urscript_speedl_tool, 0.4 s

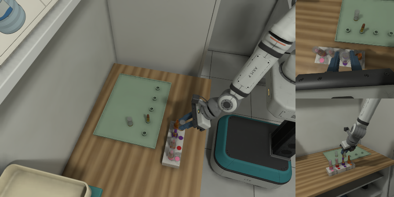R 132 806 467, -65 76 3, 5 0 100, 25. Camera 1713, -1 80 60, 100 1 0

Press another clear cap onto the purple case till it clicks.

speedl(in_tool([0.024, -0.002, 0.038, 0.00, 0.00, 0.00]), a=5)
rq_move(255)
